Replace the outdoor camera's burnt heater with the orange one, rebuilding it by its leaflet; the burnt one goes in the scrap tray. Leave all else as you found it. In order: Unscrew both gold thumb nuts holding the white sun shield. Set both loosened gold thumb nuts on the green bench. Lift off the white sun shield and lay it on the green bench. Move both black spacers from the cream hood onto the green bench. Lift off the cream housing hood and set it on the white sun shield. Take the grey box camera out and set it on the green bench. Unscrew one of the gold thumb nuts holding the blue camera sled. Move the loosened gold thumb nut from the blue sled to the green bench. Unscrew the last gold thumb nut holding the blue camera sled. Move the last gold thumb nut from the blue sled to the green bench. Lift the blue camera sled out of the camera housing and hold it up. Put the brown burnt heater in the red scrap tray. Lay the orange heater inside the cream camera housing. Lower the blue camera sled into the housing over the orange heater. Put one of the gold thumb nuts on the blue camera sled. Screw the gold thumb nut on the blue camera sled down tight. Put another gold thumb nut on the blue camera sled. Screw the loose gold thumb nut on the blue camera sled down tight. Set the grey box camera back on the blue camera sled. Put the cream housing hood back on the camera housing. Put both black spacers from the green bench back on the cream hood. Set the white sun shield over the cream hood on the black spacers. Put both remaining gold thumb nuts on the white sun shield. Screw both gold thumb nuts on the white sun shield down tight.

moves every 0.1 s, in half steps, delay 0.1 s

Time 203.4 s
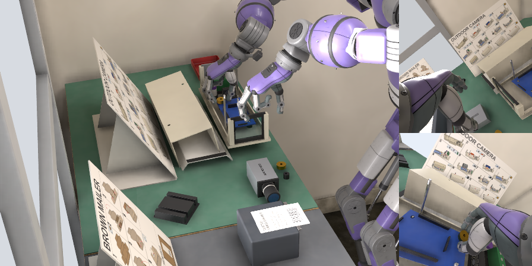C532 R499731662500600499401500511029t515525624i524568625m507569625r490540566e537679733 L524704593500600499597500523075t515498625i524408626m506408625r490460566e595640540

R500498500502534500500t500504500
R500502502502510499500t500504500i500496500m500495500
R500502502502506499500t500504500i500496500m499500500
Rt500499500i500496500m500501500
R500500498500496500500t500503499i500499500m500498499
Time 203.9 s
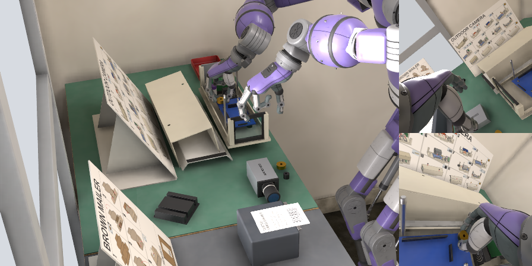C532 R499730663500600501407499536021t515528625i524564625m506564625r490540566e536680728 L525704593500600499597500523075t515498625i524408626m506408625r490460566e595640540

R500502500500456500500t501508498i499498499m500495499r500501498
R500502500500414498500r500500497
R501500502500388498500t501509498i499497499m500495499e535464588
R502500500500384500500t500510497m500495498r500500497
R502500500498390500500t499511497i499495499r500500497
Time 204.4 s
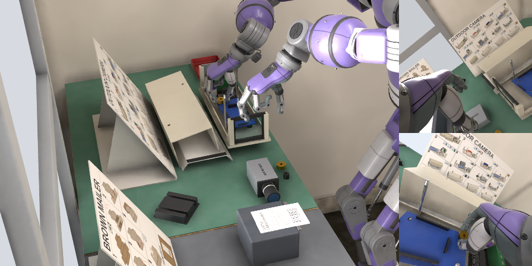C532 R499731662500600502406500466018t517530624i523564625m506563625r490540562e542674743 L525704593500600500597500523075t515498625i524408626m506408625r490460566e595640540

R502500500499398498500t499511497i499494498m500494497e517460539
R500500500499406498500t499512497m500493497r500501497
R500500500498412500500t499511497
R500500500500420500500r500501497
R500500500500418500500r500501498
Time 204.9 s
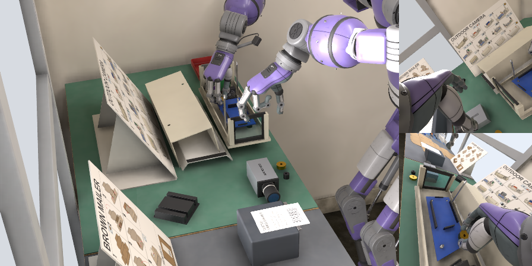C532 R499731663500600501454501411018t516530624i523563625m506563625r490541558e543667748 L524704593500600500597500523075t515498625i524408626m506408625r490460566e595640540

R498500500500414500500
R500500500500412500500
R500500500500400498500r500501499
R500500500500390498500
R500500498500382498500
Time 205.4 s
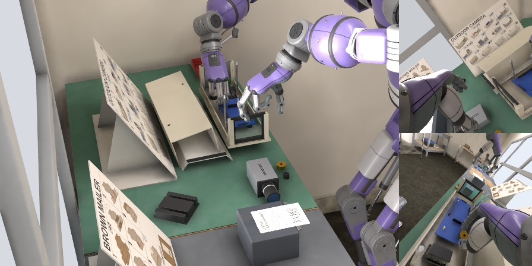C532 R499731663500600501533501405018t516530624i523563625m506563625r490542556e536672734 L525704593500600499597500523075t515498625i524408626m506408625r490460566e595640540

R500500498500390500500e461496394
R500498498500428500500
R500498498502472500500
Rt497512496
hold
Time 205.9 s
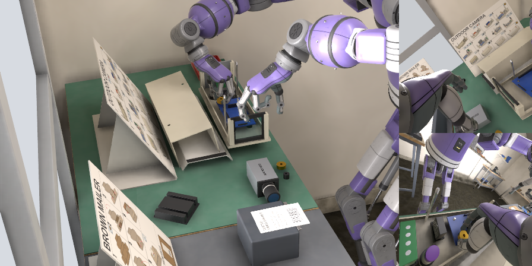C532 R499730662500600500582500443018t517530624i523563625m506562625r490543556e531672720 L524704593500600499597500523075t515498625i524408626m506408625r490460566e595640540

Rt498509498i500496499m500496499
R500500500500502500500t500503500i500499500m500499500
R500500500500504500500t501500500i500501500m500501500
R500500500502504500500t501499500i499502500
R500500500502512500500t500498500i500502500m500502500
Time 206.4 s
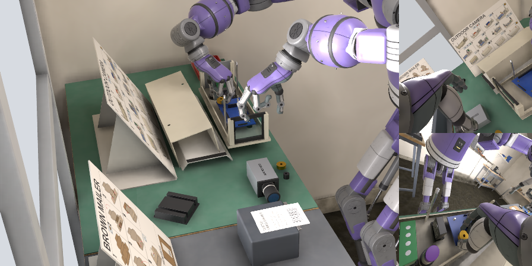C532 R499730662500600500581500441021t517528624i524564625m506563625r490543556e531671720 L525704593500600500597500523075t515498625i524408626m506408625r490460566e595640540

R500500500500548500500t500498500i500502500m500502500
R500502502500588502500t500497500i500503500m500503500
R501500504500608502500i500502500e541494604
R501498502498612501500t500499500m500503500r500499502
R502498500498604500500t499500500i500501500r500499505
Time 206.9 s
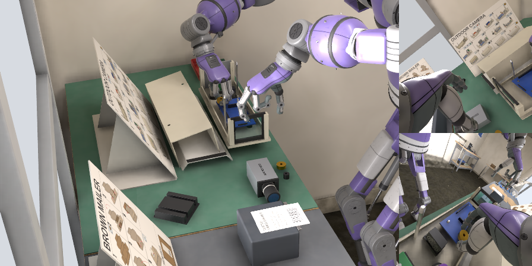C532 R499730663499600502523502403028t517525624i524568625m506567625r490543556e538671739 L525704593500600500597500523075t515498625i524408626m506408625r490460566e595640540

R500502498498596500500r500499505
R500500500498590501500i500501500m500501500r500499506e523476540
R502500500498584501500t499500500r500499505
R502498499498582500500r500499504
R500500498500584500500
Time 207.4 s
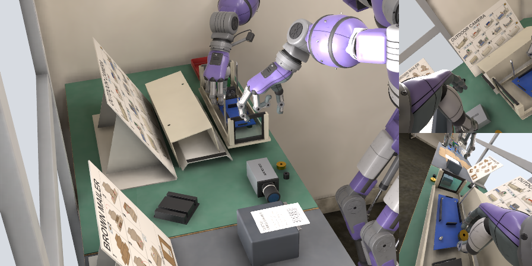C532 R499731663500600501454501411029t516525624i524569625m506569625r490541564e544667748 L525704593500600500597500523075t515498625i524408626m506408625r490460566e595640540

R498500500500590502500
R498500500500596502500
R498500500500604502500
R498498500500610502500
R498500500500616502500
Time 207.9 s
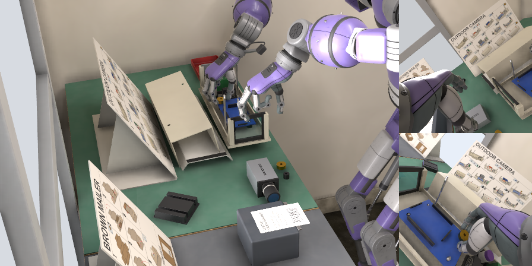C532 R499730663500600500401500486029t515525624i524569625m506569625r490540566e540674740 L525704593500600499597500523075t515498625i524408626m506408625r490460566e595640540

R498500500500602502500t500504500i500497500m500496500e467528416
R500500500502564500500t500505500i500496500m500495500
R500500500502526499500t500505500i500496500m500495500
R500500502502508499500t500505500i500496500m500495500
R500502502502506500500t500499500i500496500m500495500
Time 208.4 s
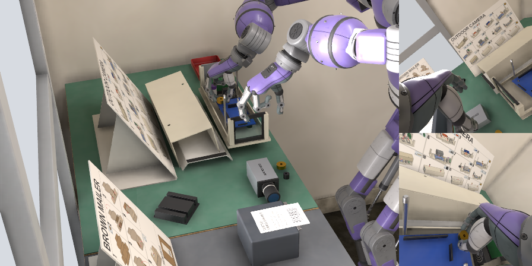C532 R499730662500600500406500534021t515528625i524565625m506564625r490540566e535678728 L525704593500600499597500523075t515498625i524408626m506408625r490460566e595640540

R500502500i500496500m500501500
R500502500500490500500t500503499i500499500m500499499
R502502500500448498500t500510498i500499500m500496499
R502500500500408498500t501514497i499496499m500493498r500500497
R501500502500386498500t500516496i499493498m500492497e538464591
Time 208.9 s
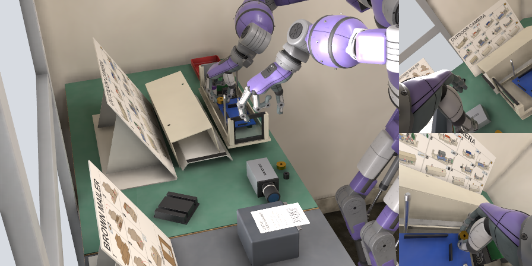C532 R499730662500600501400500504018t516530625i524563626m506563626r490540565e538677736 L524704592500600500597500523075t515498625i524408626m506408625r490460566e595640540

R500500502500384500500i499493497r500500497
R500500502500392500500r500500497
R500500502499402498500m499492497e516462537
R500500502499410498500r500500497
R500500502498416500500
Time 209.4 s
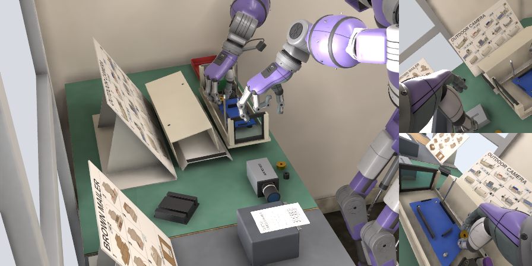C532 R500731662500600502436501423017t516530625i524562625m506563625r490540560e544667748 L525704593500600500597500523075t515498625i524408626m506408625r490460566e595640540

R498500501498418500500r500501497
R498500501500418500500
R498500501500414500500
R498500500499410498500t499514496r500501498
R498500500499400498500
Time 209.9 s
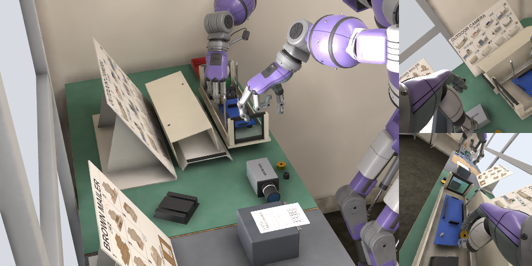C532 R499731663499600501506501400017t516530625i524562625m506563625r490542557e540669743 L525704593500600499597500523075t515498625i524408626m506408625r490460566e595640540

R498500500500388498500
R499498498500382498500
R499498498500392498500t499510497i499495499m500494498r500501500e462498392
R500498498500436498500t500503499i500499499m500498499r500501500
Rt500499500i500501500m500501500r500499500
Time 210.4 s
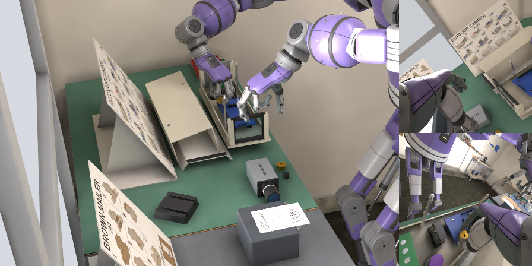C532 R499730663500600500580500440018t517529625i524562625m506563625r490543556e531671721 L524704593500600499597500523075t515498625i524408626m506408625r490460566e595640540

R500500498500500500500i500502500m500502500r500499500
R500500498500514500500t499499500i500502500m500503500
R500500500500552500500t499498500i500503500m500503500
R500500500501590502500t499496499i500504500m500505500r500500502e531498587
R500500502500608502500t498497499r500499505
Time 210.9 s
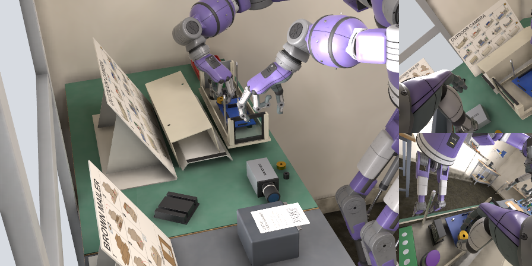C532 R499730662500600501565501424025t517526625i524565625m506566625r490542556e534672730 L524704592500600500597500523075t515498625i524408626m506408625r490460566e595640540

R500498502498612501500m500502500r500498507e542484592
R502500500498604500500t499500500i500501500r500498506
R500498500498594500500r500500505
R500500500498584501500
R502500500498582501500
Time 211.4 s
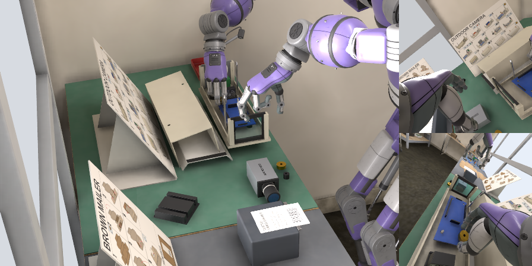C532 R499731663500600502472502404029t515524624i524568625m506569625r490540565e543667747 L524704593500600500597500523075t515498625i524408626m506408625r490460566e595639540

R502500499498578500500r500500501
R500500498500582500500i500501501
R498500500500588500500
R498498500500596502500
R498500500500604502500
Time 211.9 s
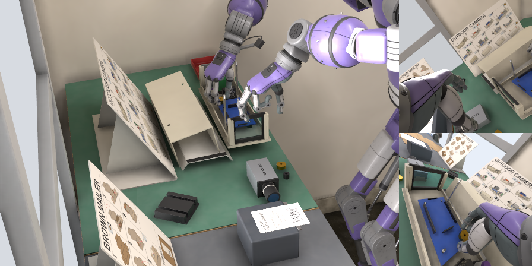C532 R499730663501600501419501442030t515524624i524569626m506569625r490540566e543670746 L524704593500600500597500523075t515498625i524408626m506408625r490460566e595639540

R498500500500612502500
R498500500500616502500e461530415
R498500500501604502500t500504500i500494500m500496500
R500500500502564500500t500505500i500493500m500495500
R502502500502524500500i500493500m500495500
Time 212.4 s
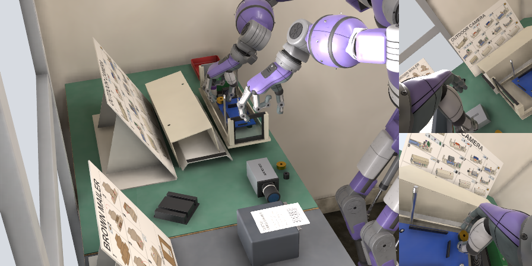C532 R499730662499600500404499529026t515526624i524566626m506567625r490540566e536677729 L524704592500600499597500523075t515498625i524408626m506408625r490460566e595640540

R500500502502508500500t500504500i500493499m500495500
Rt500499500i499498499m500495500
R500500500500504498500m500494500
R500500500500492500500t500505499i499495499m500498499
R502502499500448500500t501511498i499493499m500497498r500500498
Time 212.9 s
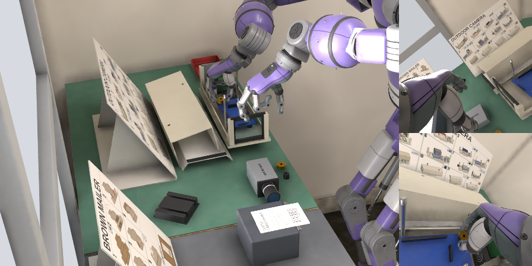C532 R499730663499600501406499534020t515527624i524563626m506561626r490540566e535678728 L524704593500600500597500523075t515498625i524408626m506408625r490460566e595640540

R502502499500406498500t501514496i499491498m500496497r500500497e527470578
R502500500500386498500t501511497i499493498
R502500500500384498500t500512497i498492498m500495498r500500497
R502500500500394498500t500513496i498491497m500494497r500500497e529464558
R502500500499402498500m500493497
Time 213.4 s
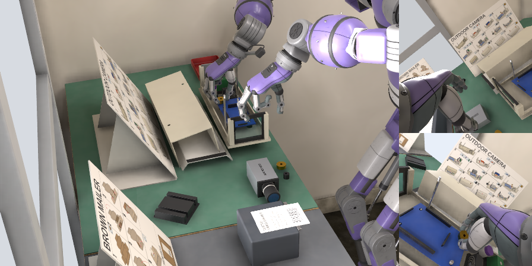C532 R499730662500600502411501454017t515530624i524562626m506562625r490540562e543670746 L524704593500600500597500523075t515498625i524408626m506408625r490460566e595640540

R500500500499412498500r500501497e506466518
R500500502498416500500
R500500502498420500500r500501497
R500500502500420500500
R498500500500420500500e485526470
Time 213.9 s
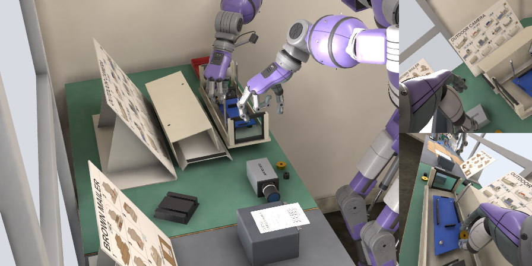C532 R499730663499600501475501403017t515530624i524561626m506562625r490542557e542666747 L525704593500600500597500523075t515498625i524408626m506408625r490460566e595640540

R500500500500416500500r500501499e481538458
R500500500500402498500
R500500500502390499500
R500500500500384500500
R500500500500390500500
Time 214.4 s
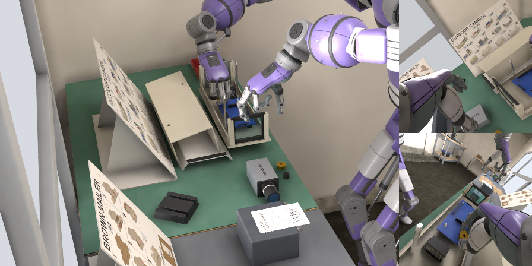C532 R499730662500600501550501414017t516530624i524561626m506562625r490543556e534673729 L524704593500600499597500523075t515498625i524408626m506408625r490460566e595639540

R500498500502426500500
R500498500502468500500
hold
Rt499510498i499494498m500497499r500501499
Rt499508498i499495498
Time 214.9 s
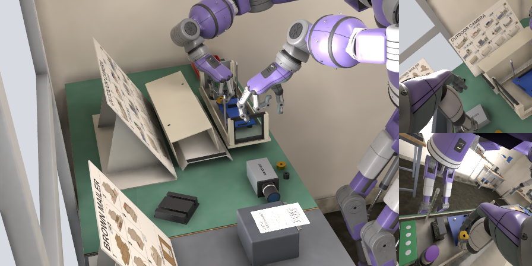C532 R499730662500600500582500443017t516529624i524561626m506561625r490543556e532673720 L524704593500600499597500523075t515498625i524408626m506408625r490460566e595639540

R500500500502502500500t500503499i499498499m500499499r500499500
R500500500502504500500t501500500i500501500m500500499r500499501
R500500500500504500500t500499500i500501500m500501500
R500500500500510500500t500498500i500502500m500502500e500494510
R500502500500544500500t500498500i500502500m500502500e512496546
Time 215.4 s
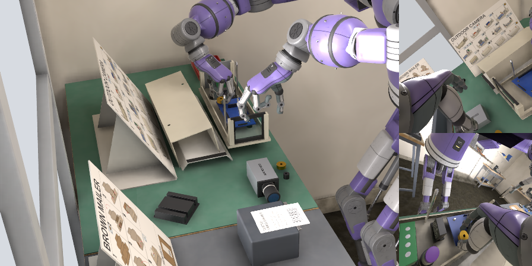C532 R499730662500600501580500441021t516528624i525563626m506563625r490542556e532672721 L524704593500600500597500523075t515498625i524408626m506408625r490460566e595639540

R500502500500584502500t500496500i500506500m500505500r500500501
R500500502500606502500i499506500m500505500r500499505
R500498502498612501500i499504500r500499505e543488595
R500498500498606501500t499500500r500499506
R500498500498594501500m501501500r500499505
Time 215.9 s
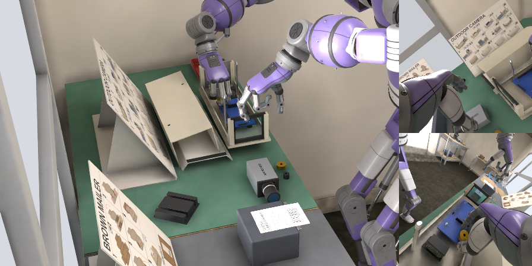C532 R499730663499600502514502401031t515524624i524569626m506569625r490541561e540670742 L524703593500600500597500523075t515498625i524408626m506408625r490460566e595639540

R502502500498586500500
R502500499498582500500
R502500499498580500500r500500501
R500500498500584502500
R498500500500590502500
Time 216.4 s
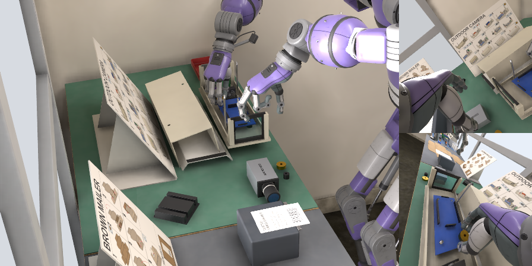C532 R500731663500600501443501418030t515524624i524569626m507569625r490540566e544669748 L525704593500600500597500523075t515498625i524408626m506408625r490460566e595639540

R496498499498596501500
R498498500500604502500
R498500500500612502500
R499500498500614502500e460532417
R500500500500606500500t500503500i500495500m500497500
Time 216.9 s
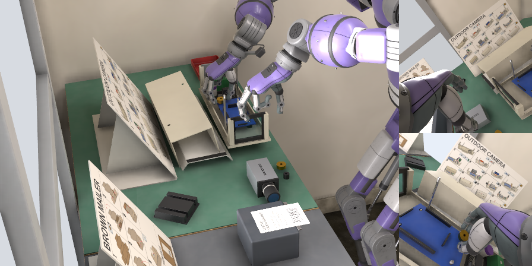C532 R499730662500600499400500504030t515524624i524569626m507569625r490541566e539677736 L524704593500600499597500523075t515498625i524408626m506408625r490460566e595640540

R500500500502566500500t500505500i500494500m500496500
R502500500502530500500i500494499m500496500
R500502502502510499500t500505500i500493499m500496500
R500502502502506499500t500504500i500494500m500496500
Rt500499500i500501500m500495500
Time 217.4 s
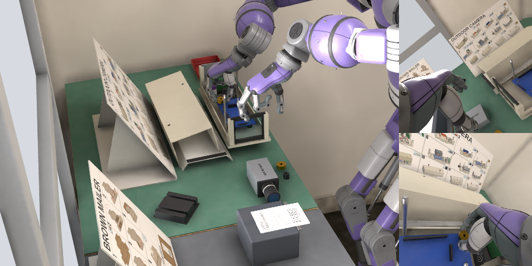C532 R499730662500600500406500535020t515528625i524562625m507564625r490541566e536680728 L525704593500600499597500523075t515498625i524408626m506408625r490460566e595640540

R500500500500494500500t500502499i499499499m499500500
R500502500500452500500t501508498i499496499m499498499r500500499
R500502500500410498500t501514497i499493499m500496498r500500497e527470576
R501500502500388498500t501512497
R501500502500386500500t500513497i499493498m500495498r500500497
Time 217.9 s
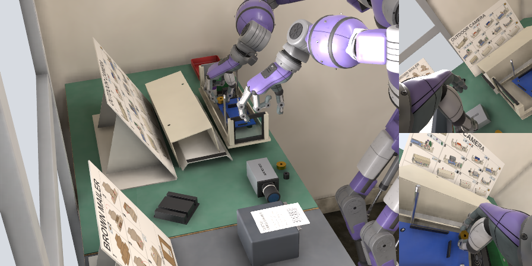C532 R499730662500600501401501485018t516530624i524562626m506563625r490541563e540675740 L525703593500600500597500523075t515498625i524408626m506408625r490460566e595639540

R500500502500390500500t500513496i499492497m500494497r500500497e530466563
R500500502500396500500t500514496e517456541
R500500502499406498500r500500497
R498500501499414498500
R498500501498418500500m499493498r500501497
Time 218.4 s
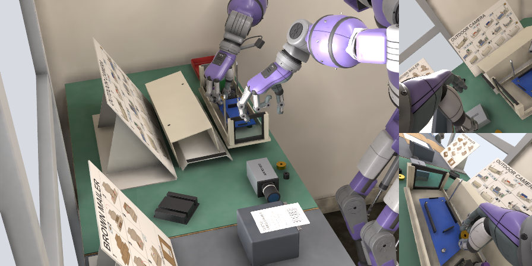C532 R500731662500600502449502414017t514530624i524561625m507564625r490541559e544667748 L525704593500600500597500523075t515498625i524408626m506408625r490460566e595640540

R498500501498416500500
R496500501500416500500
R496500499500410500500t502513496i498493498r500501498
R498500500500400498500
R498500500499388498500
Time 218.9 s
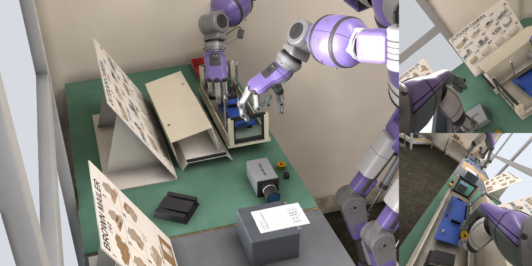C532 R499731663499600501515502401017t515530624i524561625m506563625r490542556e538671739 L525704593500600499597500523075t515498625i524408626m506408625r490460566e595640540

R498500500499382498500
R499500498500394498500
R499498498500434498500e477492431
hold
R500498498
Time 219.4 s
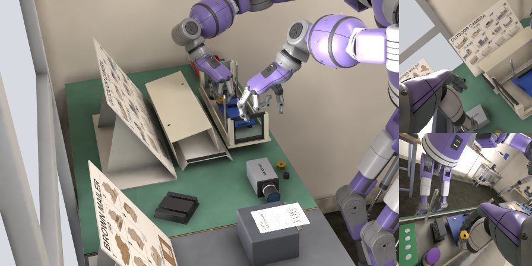C532 R499730663500600500582500442017t516530624i524561626m506563625r490542556e531672720 L524704593500600499597500523075t515498625i524408626m506408625r490460566e595640540

hold
Rt499514496r500501500
hold
R500496498
R500492498
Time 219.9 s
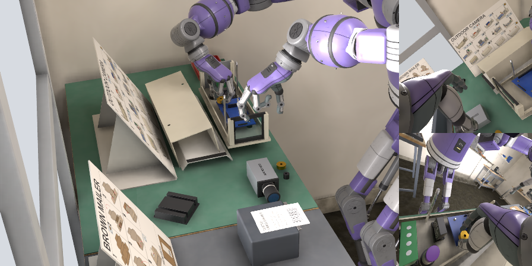C532 R499730663500600500582500442017t515530624i524561625m506563625r490543556e531671720 L524704593500600499597500523075t515498625i524408626m506408625r490460566e595640540

R499488498
R498486500
R500484500t501511497i499494498m500494497
R501484502t501509498i499495498m500495498
R500486500
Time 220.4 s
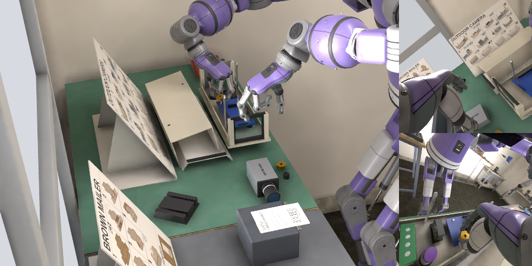C532 R499727662500600500582500442017t514530624i524560625m506564625r490543556e531670720 L524704593500600500597500523075t515498625i524408626m506408625r490460566e595640540

R500492500
R500496500i499496499
R500498500
hold
hold
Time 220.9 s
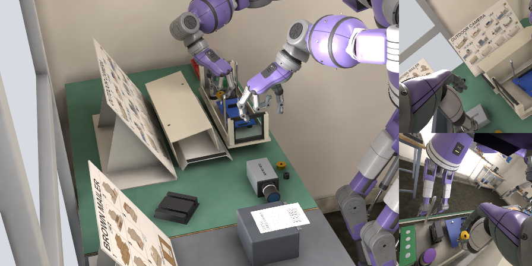C532 R499725662500600500582500442018t514529624i524561625m506563625r490543556e531669720 L524704593500600500597500523075t515498625i524408626m506408625r490460566e595640540

R500496500500502502500
R500472500500512502500
R500444500500526500500
R500418502500540500500
R500410508500548500500e517458558 L499500504
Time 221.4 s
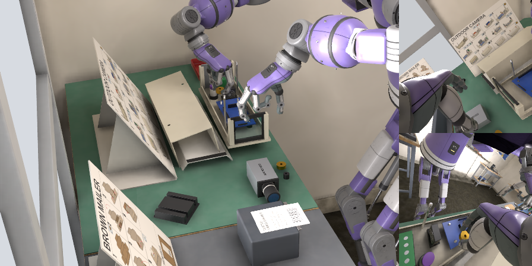C532 R499715662499600501571501430018t514529624i524561625m506563625r490543556e532666726 L524704593500600500597500523075t515498625i524408626m506408625r490460566e595640540

R499430541500560500500e530464581 L494500523
R492456576500570500500t502511497i499495498e549476604 L489500547
R489482606498576500500t503513497i499494498m500494498e570488619 L481500578
R489494617498578500500t503514496i499493498m500493497 L474500601
R488498619498578500500 L472500610
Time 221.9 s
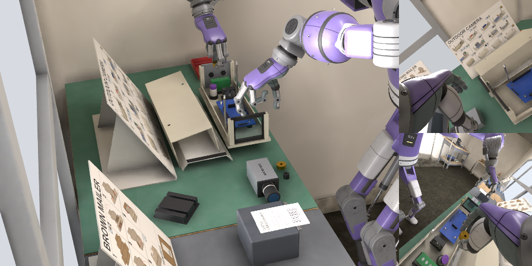C532 R497705682499600501518501402017t515530624i524561625m506563625r490543556e546660752 L521704607500600499597500523075t515498625i524408626m506408625r490460566e582637548

R488498620500578500500 L471500614e411492588
R488500619500578500500 L473500615e420492594
R489502617500576500500 L473500615e430496596
R490510613500580500500 L471504614e437502602
R490526601500582500500 L472514609502500500500e448506597
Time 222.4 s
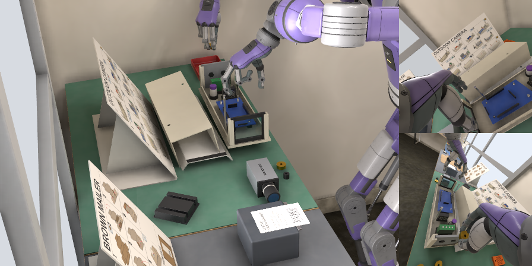C532 R494705710500600501456500410017t515530624i524561625m506563625r490543556e568657771 L514704634500600499597500523075t515498625i524408626m506408625r490460566e561636573

R493560572500576500500 L478544583
R494588542500568502500 L486576552
R498614516500560500500 L495588521
R497614503500554500500 L499568506
R500610498500550500500 L500540500
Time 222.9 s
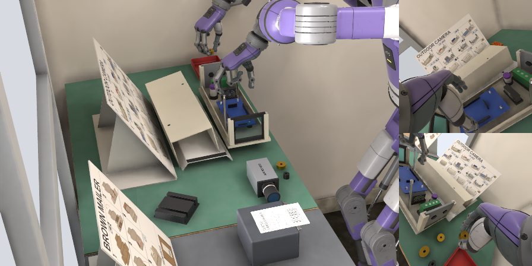C532 R493725723500600500411500454017t515530624i524561625m506563625r490543556e575660774 L510718650500600500597500523075t515498625i524408626m506408625r490460566e554647586

R500592498500542502500 L500514498e500502502
R501572496500526502500
R500554498
R500534500t501511497i499494498m500494498
R499520498500502500500t500507499i499496499m500497499
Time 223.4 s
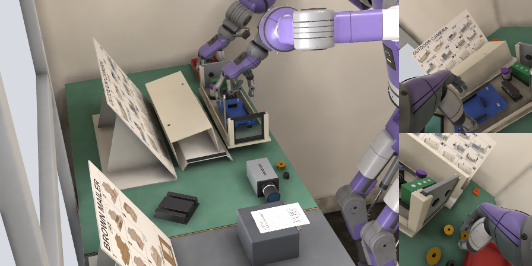C532 R493745723499600500403499477017t515530624i524561625m506563625r490543556e570665771 L510722649500600500597500523075t515498625i524408626m506408625r490460566e554647586

R500510500t500502500i500499500m500499500 L500500500
Rt501500500i500501500m500501500
Rt500499500i500501500m500501500
Ri500502500m500502500
Rt500498500i500502500m500502500
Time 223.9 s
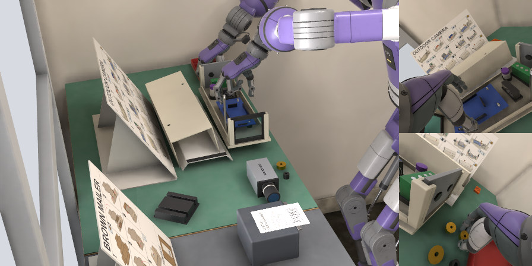C532 R493746723499600500403499478021t515528625i524562626m507565625r490543556e570665771 L510722649500600500597500523075t515498625i524408626m506408625r490460566e554647586

Rt500495500i500507500m500505500r500499502
Rt500494500i500508500m500505500r500499505
Rt500496500r500497507
Rm500502500r500498507
hold
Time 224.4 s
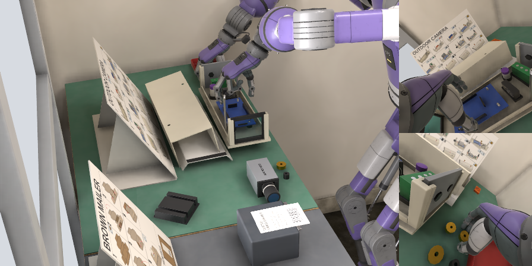C532 R493746723499600500403499478034t515522625i524571626m507571625r490541562e570665771 L510722649500600500597500523075t515498625i524408626m506408625r490460566e554647586

Rr500500503
hold
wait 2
R500498500
hold
hold
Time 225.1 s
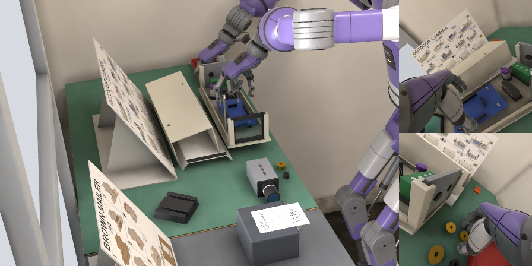C532 R493746723499600500403499478034t514522625i524571626m507571625r490540566e570665771 L510722649500600500597500523075t515498625i524408626m506408625r490460566e554647586

hold
R500476500t501496500i500504500m500504500 L496518499
R500448500t501493500i500508500m500508500 L494536499
R499416498 L496544499
R500398498 L498538500
R500380500 L500528500
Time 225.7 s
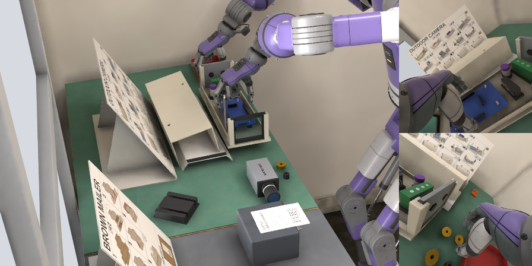C532 R493731723499600500402499478048t515516625i524579626m507579625r490540566e574661773 L509729649500600500597500523075t515498625i524408626m506408625r490460566e553652587

R501376496 L500520500t500499500i500502500m500503500
R505382479 Lt500497500i500504500m500505500
R510398459 Lm500505500
R514440442 Lt500497500i500504500m500505500
R515478438 Lt500497500i500504500m500505500
